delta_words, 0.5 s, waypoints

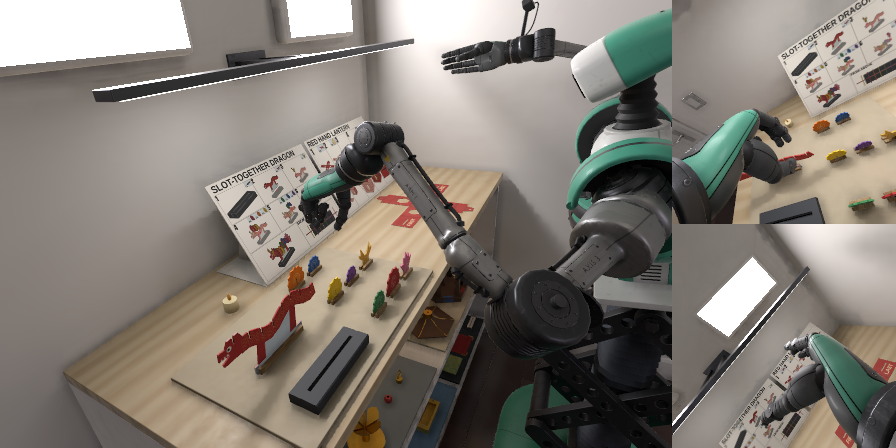R 313 88 1171, -99 14 -8, -7 2 100, 96, tips 15 -12 123, 21 106 124, 4 106 125, -13 107 122, -28 104 102. L -47 328 701, -7 99 16, 90 13 -42, 26, tips 15 -27 124, 24 -67 125, 6 -68 125, -10 -40 66, -21 -39 59. Base. Camera 580, -4 43 90, 100 10 0

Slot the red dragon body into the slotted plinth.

R right 0 L left 84 down 55 near 47 tipnear 32 cw 2 tipleft 15 open 2t500501500i500499500m500500501r500500500l500499501 B500500500
